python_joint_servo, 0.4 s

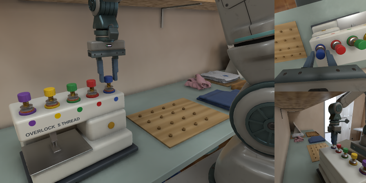R joints -19 17 -11 107 4 56 11, 511 82 254, 0 0 -100, 9 100 0, 36. Torso joints 537. Base. Camera -44 329 418, 79 -51 -34, -55 -83 -2
arm.servo_j([-0.338, 0.295, -0.192, 1.867, 0.072, 0.982, 0.200])
arm.gripper.move(0.036)
torso.move(0.537)
base.move(0.000, 0.000, 0.000)

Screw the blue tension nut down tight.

arm.servo_j([-0.205, 0.294, -0.032, 1.861, 0.017, 0.989, -0.651])
